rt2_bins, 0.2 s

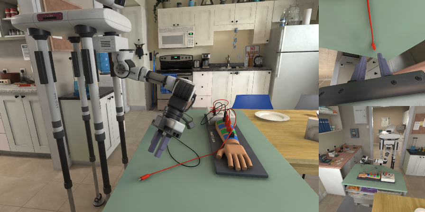R 511 -514 81, -40 -38 -83, 70 -72 -1, 29. Base. Camera 625 -1049 392, -17 95 -27, 99 17 -3

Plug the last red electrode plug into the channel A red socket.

0 127 126 116 127 129 129 188 128 128 128
